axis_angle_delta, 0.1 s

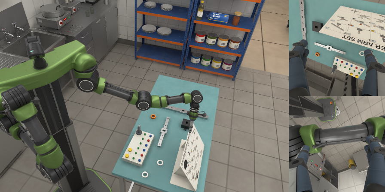R 254 -204 1659, 0 0 -100, 100 0 0, 126, tips 0 -75 146, 12 74 147, -12 74 147. L 562 709 1215, -13 24 -96, 53 -80 -27, 126, tips 0 75 145, 12 -74 147, -12 -74 147. Base. Camera 1055 -327 2451, -50 54 -68, 72 70 3

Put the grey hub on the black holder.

right position: 0.5 -0.2 -0.1; rotation: 0.18 0.83 0.53 0.1
left position: 0.3 -0.1 -0.1; rotation: 0.69 0.72 0.12 0.1
base: 2.1 -2.8 -3.2
